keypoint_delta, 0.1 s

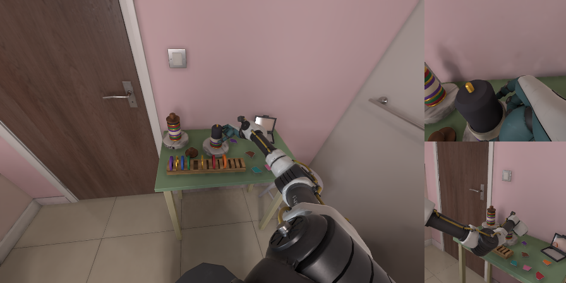R 63 558 687, -79 62 -3, -3 0 100, 52, tips 15 2 124, 15 93 125, 6 44 64, -10 43 57, -22 41 51. Head -41 38. Camera 650, 3 66 75, 100 -4 0

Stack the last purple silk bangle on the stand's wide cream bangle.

R501481501502501493500501502t500496500i500503500m500498507r500499504l501498505
